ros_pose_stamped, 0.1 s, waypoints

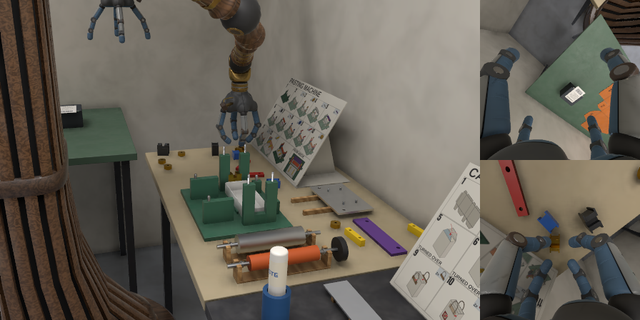R 577 267 54, 0 0 -100, 3 100 0, 55, tips 0 -38 179, 37 0 179, 0 37 179, -37 0 179. L 204 661 382, 0 0 -100, 0 -100 0, 195, tips 0 110 179, 110 0 179, 0 -110 179, -110 0 179. Base. Camera 51 -1338 605, 30 89 -35, 95 -31 2
right_pose: {position: {x: 0.5765, y: 0.2667, z: 0.0536}, orientation: {x: 0.015, y: 1.000, z: -0.001, w: 0.001}}
right_gripper: {position: 0.0553}
right_thumb: {thumb_x: 0.0000, thumb_y: -0.0378, thumb_z: 0.1789}
right_index: {index_x: 0.0368, index_y: 0.0002, index_z: 0.1791}
right_middle: {middle_x: 0.0000, middle_y: 0.0371, middle_z: 0.1790}
right_ring: {ring_x: -0.0372, ring_y: -0.0002, ring_z: 0.1786}
left_pose: {position: {x: 0.2041, y: 0.6608, z: 0.3823}, orientation: {x: 1.000, y: 0.000, z: -0.001, w: 0.001}}
left_gripper: {position: 0.1954}
left_thumb: {thumb_x: 0.0000, thumb_y: 0.1097, thumb_z: 0.1789}
left_index: {index_x: 0.1097, index_y: 0.0000, index_z: 0.1789}
left_middle: {middle_x: 0.0000, middle_y: -0.1098, middle_z: 0.1788}
left_ring: {ring_x: -0.1098, ring_y: 0.0000, ring_z: 0.1788}
base: {forward: 0.0000, left: 0.0000, turn_left: 0.000}

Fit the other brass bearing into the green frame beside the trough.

right_pose: {position: {x: 0.5809, y: 0.2543, z: 0.0534}, orientation: {x: 0.002, y: 1.000, z: -0.002, w: -0.002}}
right_gripper: {position: 0.0562}
right_thumb: {thumb_x: 0.0000, thumb_y: -0.0382, thumb_z: 0.1789}
right_index: {index_x: 0.0373, index_y: 0.0002, index_z: 0.1791}
right_middle: {middle_x: 0.0000, middle_y: 0.0377, middle_z: 0.1790}
right_ring: {ring_x: -0.0377, ring_y: -0.0002, ring_z: 0.1786}
left_pose: {position: {x: 0.2041, y: 0.6614, z: 0.3820}, orientation: {x: 1.000, y: 0.000, z: -0.001, w: 0.001}}
base: {forward: -0.0002, left: 0.0002, turn_left: 0.000}
